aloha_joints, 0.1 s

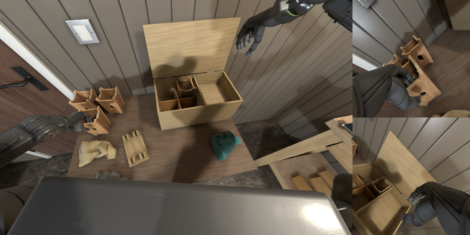R joints 113 55 -90 102 -89 72 -154, 543 -204 402, 0 0 -100, 92 40 0, 30, tips 13 18 104, 17 61 105, 4 61 105, -11 61 102, -23 63 92. L joints 107 111 -129 129 40 -47 51, 370 433 123, 5 1 -100, -97 -22 -5, 29, tips 13 -18 104, 20 -60 105, 5 -61 105, -8 -34 56, -18 -33 50. Torso joints 756. Base. Head 3 57. Camera 122 4 612, 54 3 -84, 5 -100 0
[1.870, 1.929, -2.249, 2.253, 0.696, -0.815, 0.889, 0.37, 0.013, -0.018, 0.104, 0.020, -0.060, 0.105, 0.005, -0.061, 0.105, -0.008, -0.034, 0.056, -0.018, -0.033, 0.050, 1.968, 0.969, -1.568, 1.779, -1.551, 1.253, -2.692, 0.38, 0.013, 0.018, 0.104, 0.017, 0.061, 0.105, 0.004, 0.061, 0.105, -0.011, 0.061, 0.102, -0.023, 0.063, 0.092, 0.756, 0.000, 0.000, 0.000, 0.051, 1.002]

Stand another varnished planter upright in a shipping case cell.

[1.858, 1.927, -2.240, 2.253, 0.695, -0.811, 0.895, 0.37, 0.013, -0.018, 0.104, 0.020, -0.060, 0.105, 0.005, -0.061, 0.105, -0.009, -0.034, 0.055, -0.018, -0.033, 0.050, 1.969, 0.968, -1.567, 1.778, -1.550, 1.254, -2.693, 0.38, 0.013, 0.018, 0.104, 0.017, 0.061, 0.105, 0.004, 0.061, 0.105, -0.011, 0.061, 0.102, -0.024, 0.063, 0.092, 0.755, 0.000, 0.000, 0.000, 0.051, 1.001]
